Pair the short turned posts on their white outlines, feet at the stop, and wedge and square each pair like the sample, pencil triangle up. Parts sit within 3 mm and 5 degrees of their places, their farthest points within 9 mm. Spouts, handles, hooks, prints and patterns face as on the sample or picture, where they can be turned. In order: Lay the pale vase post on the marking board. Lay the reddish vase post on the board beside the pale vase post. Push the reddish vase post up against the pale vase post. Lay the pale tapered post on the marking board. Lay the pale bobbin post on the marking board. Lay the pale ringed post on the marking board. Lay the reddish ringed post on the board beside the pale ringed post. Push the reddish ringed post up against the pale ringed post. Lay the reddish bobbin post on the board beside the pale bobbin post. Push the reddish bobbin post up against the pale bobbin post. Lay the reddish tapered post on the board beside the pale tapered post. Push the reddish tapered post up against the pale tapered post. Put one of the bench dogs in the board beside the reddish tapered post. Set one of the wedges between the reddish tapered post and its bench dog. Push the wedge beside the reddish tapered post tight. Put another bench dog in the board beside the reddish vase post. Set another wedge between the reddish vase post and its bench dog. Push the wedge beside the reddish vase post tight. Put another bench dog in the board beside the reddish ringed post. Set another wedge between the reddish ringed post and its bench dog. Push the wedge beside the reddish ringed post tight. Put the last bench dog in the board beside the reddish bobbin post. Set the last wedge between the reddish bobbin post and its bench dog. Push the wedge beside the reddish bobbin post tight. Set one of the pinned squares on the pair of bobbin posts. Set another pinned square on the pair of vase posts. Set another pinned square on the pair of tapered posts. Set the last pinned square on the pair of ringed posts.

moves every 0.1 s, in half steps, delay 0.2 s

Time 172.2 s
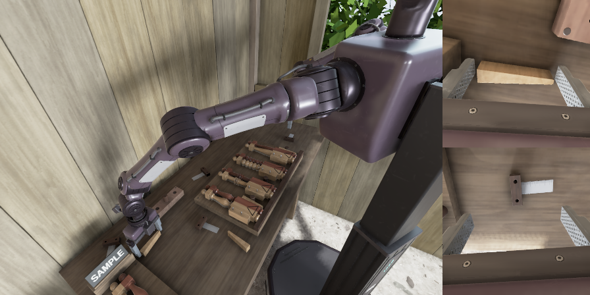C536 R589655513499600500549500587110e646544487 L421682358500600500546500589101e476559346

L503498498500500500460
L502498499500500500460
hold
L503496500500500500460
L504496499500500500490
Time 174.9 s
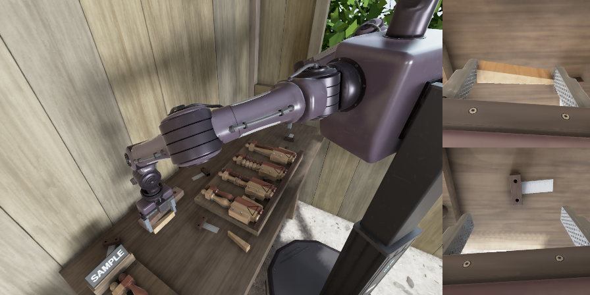C536 R589655513499600500549500587110e646544487 L441661370500600500571501570092e484549326

L604498564502546499500
L605498563500546500500
L607498564500548500500
L607498562500548500500
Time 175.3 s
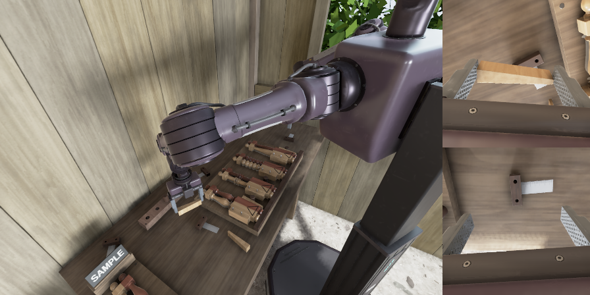C536 R589655513499600500549500587110e646544487 L464661384500600500592500540092e483548326

L605498563502548499500
L604498564502548499500
L605498563500546500500e469520578
L605498563500546500500
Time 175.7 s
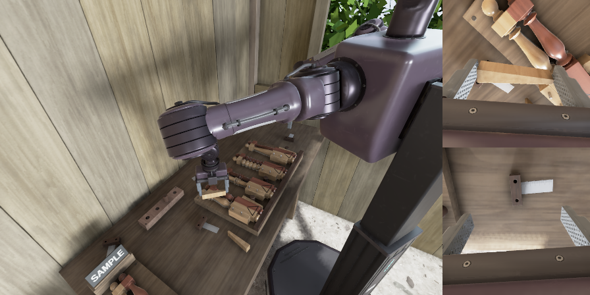C536 R589655513499600500549500587110e646544487 L487660399500600501600500503092e479551335

L601498563500548500500
L604500561500548500500
L604502561500546500500
L600506559500544500500e505528626
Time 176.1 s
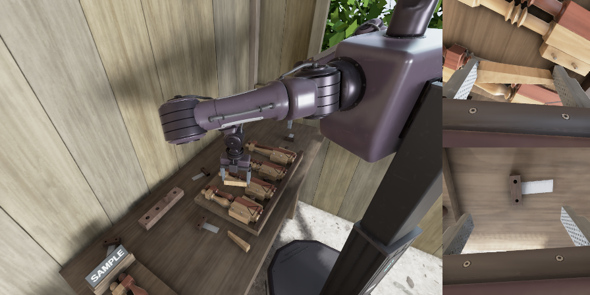C536 R589655513499600500549500587110e646543487 L509661413500600500594500467092e474557357

L590510554500540500500e516524621
L565516537500530500500e518518588
L538518520502516499500
L517512507502506499500
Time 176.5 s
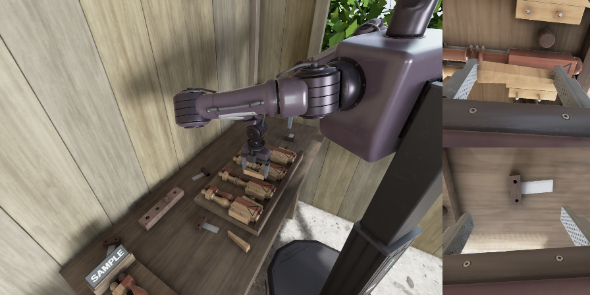C536 R589655513499600500549501587110e646543487 L528663424500600500580500441092e477562382

hold
hold
hold
L502498499
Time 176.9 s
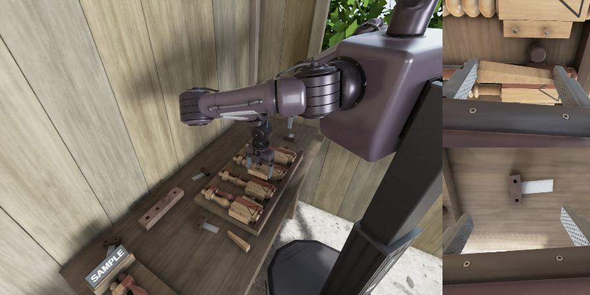C536 R589655513499600500549500587110e646543487 L530665425500600500579500438092e478563384

hold
hold
L499500498
hold
hold
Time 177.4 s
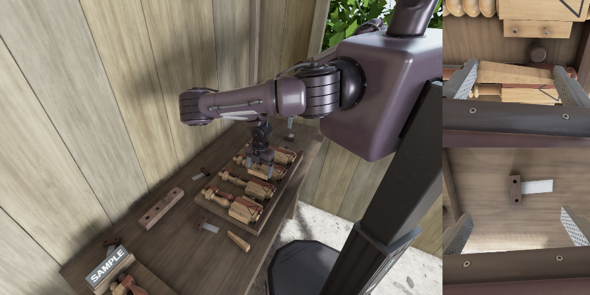C536 R589655513499600500549501587110e646543487 L530665425500600500579500438092e478563384

hold
L498506501
L497516502498500501500
L498526501
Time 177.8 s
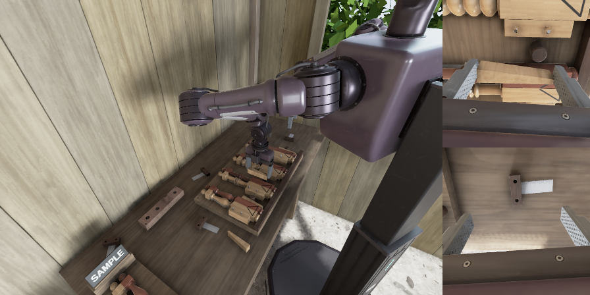C536 R589655513499600500549501587110e646543487 L530666426500600500579500439092e478564384

L500530500
L499530498
L502528496
L510518493
